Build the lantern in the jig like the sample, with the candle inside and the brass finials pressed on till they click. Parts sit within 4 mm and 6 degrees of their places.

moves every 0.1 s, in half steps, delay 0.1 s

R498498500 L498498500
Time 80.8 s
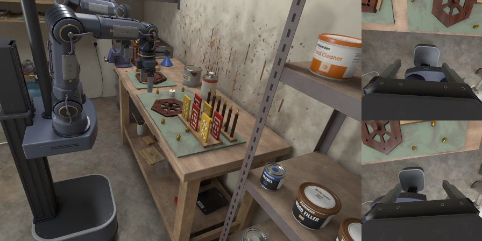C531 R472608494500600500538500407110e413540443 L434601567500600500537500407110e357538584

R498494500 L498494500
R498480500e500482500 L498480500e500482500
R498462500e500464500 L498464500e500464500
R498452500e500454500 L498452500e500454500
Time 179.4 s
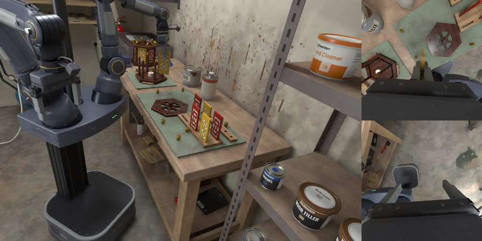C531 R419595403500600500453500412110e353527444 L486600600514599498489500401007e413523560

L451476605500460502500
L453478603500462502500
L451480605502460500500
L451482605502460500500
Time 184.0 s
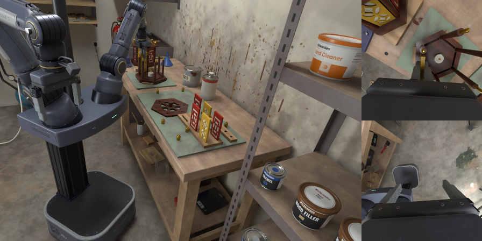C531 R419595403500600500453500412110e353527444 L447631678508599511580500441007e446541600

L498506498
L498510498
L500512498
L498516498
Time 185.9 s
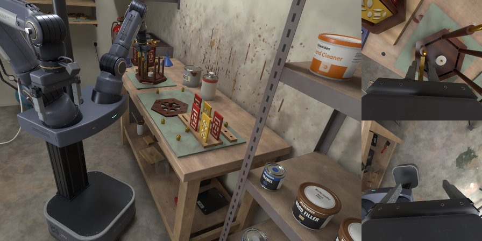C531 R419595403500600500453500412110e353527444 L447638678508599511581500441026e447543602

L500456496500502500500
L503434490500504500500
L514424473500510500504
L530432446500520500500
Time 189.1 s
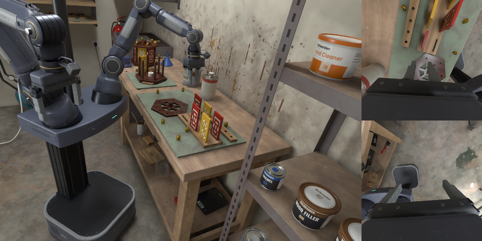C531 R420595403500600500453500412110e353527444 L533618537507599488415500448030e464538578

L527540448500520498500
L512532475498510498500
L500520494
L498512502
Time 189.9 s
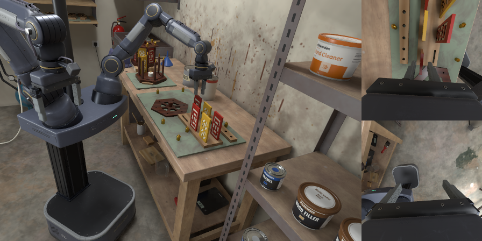C531 R420595403500600500453500412110e353527444 L538627528505599487409500459030e472543576

hold
hold
L498498502
L498498504
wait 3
L498510500
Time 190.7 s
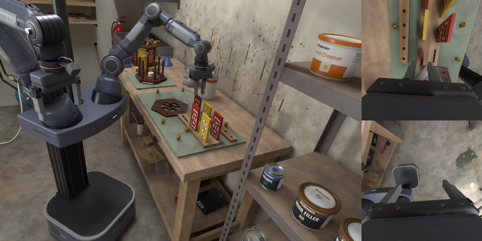C531 R420595403500600500453500412110e353527444 L538627528505599487409500459030e472543576

L498524502
L498542504
L498552502
L498546500
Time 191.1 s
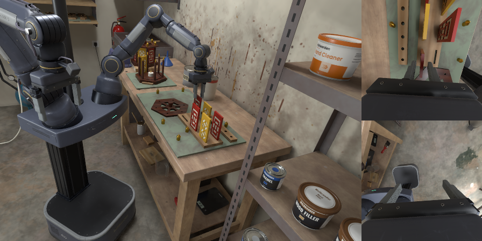C531 R420595403500600500453500412110e353527444 L538635528505599487409500459030e475545576

L498530500
L498514502
hold
hold
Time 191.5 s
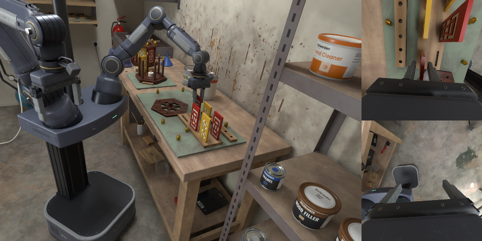C531 R420595403500600500453500412110e353527444 L538639528505599487409500459030e476547576

L498498502500500500470
hold
hold
L498498500
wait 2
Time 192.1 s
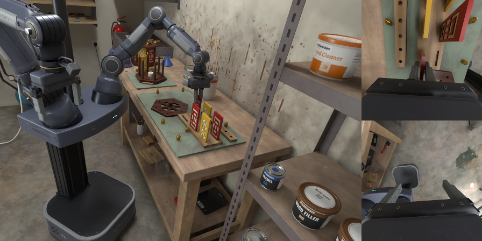C531 R420595403500600500453500412110e353527444 L538639528505599487409500459007e476547576

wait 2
L498496500
L498486500
L498474502
L496464506
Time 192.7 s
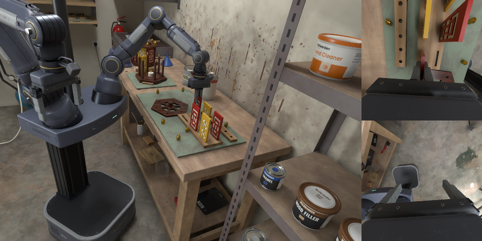C531 R420595403500600500453500412110e353527444 L538638528505599487409500459007e475546576

L493460512500498498500
L482458537500492500500
L470458562500488500500
L460460584500484500500
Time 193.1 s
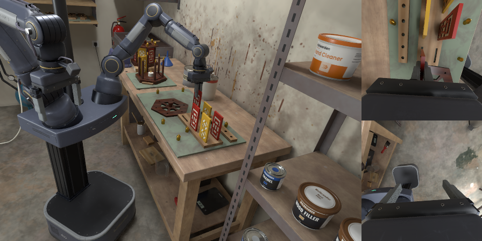C531 R420595403500600500453500412110e353527444 L535630534506599487410500456007e467540579

L458462593500482500500
L456464597500482500500
L456464597502482502500
L456464597502482502500
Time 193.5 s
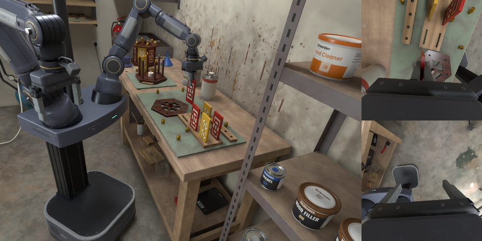C531 R420595403500600500453500412110e353527444 L526622553508599488417500445007e450533581

L454462597500482500500
L453462599500480500500
L454464597500480500500
L456464597500482500500
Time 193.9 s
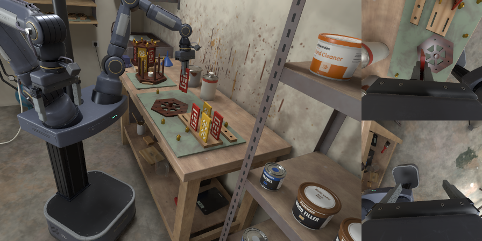C531 R420595403500600500453500412110e353527444 L517614574509599489425500434007e437528578

L455464599500482500500
L455464599502480500500
L453464599502480500500
L453464599500482500500
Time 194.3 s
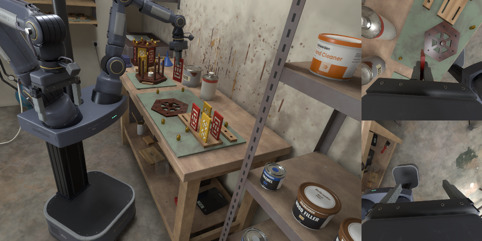C531 R420595403500600500453500412110e353527444 L507607594511599491435500424007e429526574

L456468597500482500500
L456468597500480500500
L455470599502480500500
L453474601502482502500
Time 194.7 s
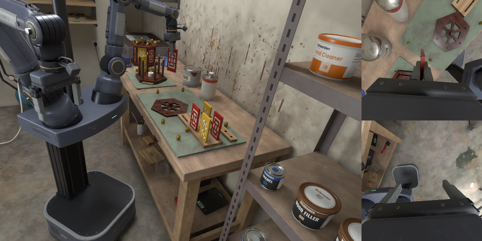C531 R420595403500600500453500412110e353527444 L497600615512599492447500415007e430525574

L453476599500482502500
L453478601500480500500
L453478601500480500500
L453482601502482500500
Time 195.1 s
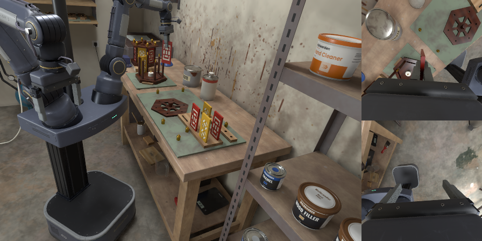C531 R420595403500600500453500412110e353527444 L488595637513599494459500409007e436528578

L453484603502482500500
L453486603500480500500e530528556
L453488601500480500500
L451492605502480500500
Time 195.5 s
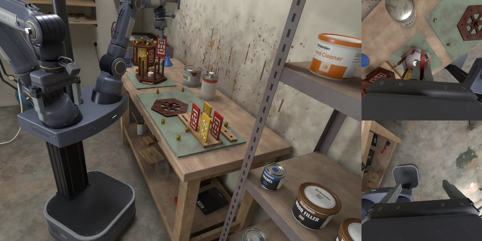C531 R420595403500600500453500412110e353527444 L478592658513599496472499404007e442533590

L453496601502482500500
L456498593500482500500
L463500580500484500500
L474502556502490498500
